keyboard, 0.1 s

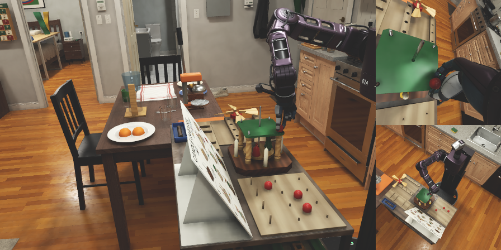R 301 453 972, -13 97 -23, 47 26 84, 33, tips 12 16 104, 20 62 105, 5 62 105, -9 34 55, -18 33 50. Base. Camera 617, -2 40 91, 100 5 0

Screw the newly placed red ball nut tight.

> x5 thumb 0 3 0 index 0 -4 0 middle 0 -4 0
